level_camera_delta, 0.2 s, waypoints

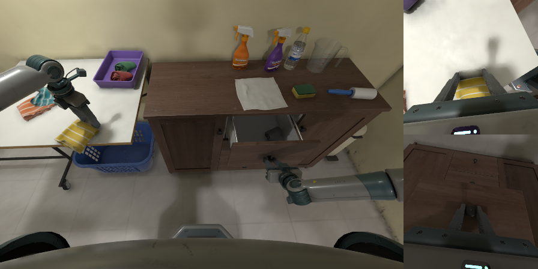R 330 788 376, -3 64 77, -100 0 -4, 34. L -479 600 470, 0 100 0, 89 0 -45, 70. Base. Head 0 56. Camera 1444, 0 83 56, 100 0 0

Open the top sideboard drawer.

R497500475499500500490 L500500500 B500500500 E501499
